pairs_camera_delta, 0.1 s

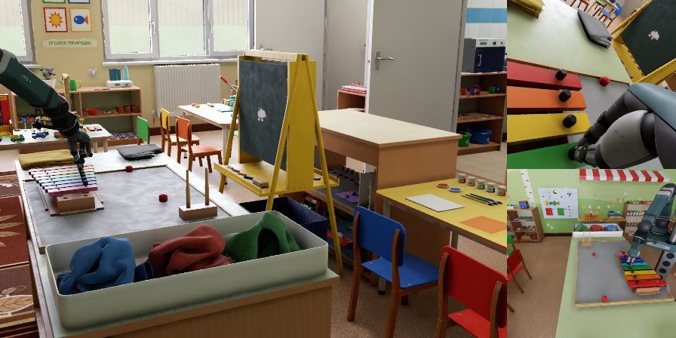R -563 -14 1821, 0 97 25, 37 -23 90, 0, tips 14 41 125, 17 52 126, 7 43 71. Base. Camera 534, 0 -97 -25

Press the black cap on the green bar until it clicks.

position x=+0 y=+13 z=+3 rotation rx=-0.2 ry=+0.0 rz=+0.0 grip=+1 thumb thumb_x=+1 thumb_y=+4 thumb_z=-1 index index_x=+0 index_y=-3 index_z=-1 middle middle_x=+0 middle_y=+0 middle_z=-1 | base forward=+0 left=+0 turn_left=+0.0
